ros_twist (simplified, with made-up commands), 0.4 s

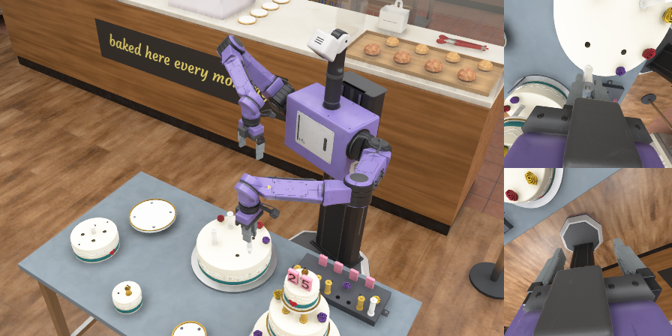R 335 -129 1006, 0 0 -100, 0 -100 0, 94. L 581 167 934, -1 0 -100, -95 -30 0, 22. Base. Camera 1371 1136 2202, -50 -61 -62, -78 63 1

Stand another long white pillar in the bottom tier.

right_twist: {linear: {x: 0.000, y: 0.000, z: 0.000}, angular: {x: 0.00, y: 0.00, z: 0.00}}
right_gripper: {position: 0.094}
left_twist: {linear: {x: 0.035, y: -0.059, z: -0.019}, angular: {x: 0.00, y: 0.00, z: 0.00}}
left_gripper: {position: 0.000}
cmd_vel: {linear: {x: 0.000, y: 0.000}, angular: {z: 0.000}}
